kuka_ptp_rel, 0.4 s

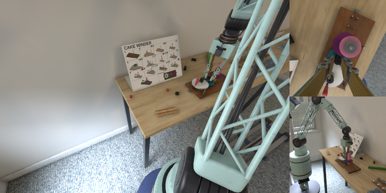R joints 52 28 112 0 40 25, 452 -537 86, 0 0 -100, -97 -23 0, 25. Torso joints 29. Base. Camera 51 174 608, 61 -31 -73, -46 -89 0

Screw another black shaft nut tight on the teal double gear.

PTP_REL {A1 -0.01, A2 -0.01, A3 0.02, A4 -0.13, A5 -0.01, A6 14.18}
GRIP(40.0)
